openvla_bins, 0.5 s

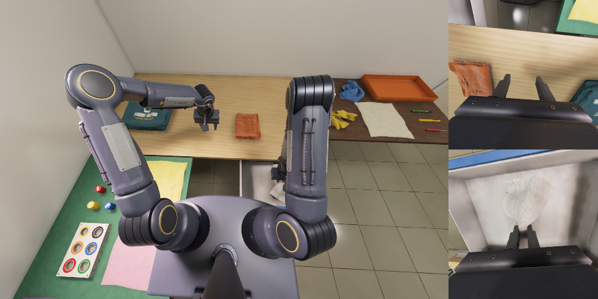R 299 163 809, 16 49 85, -99 4 17, 15. L -77 -113 768, 1 37 93, -100 -4 2, 54. Base. Head 3 60. Camera 1545, 0 -49 -87

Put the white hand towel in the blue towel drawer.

96 133 140 128 138 123 19 128 128 128 128 128 128 126 128 128 128 128 128
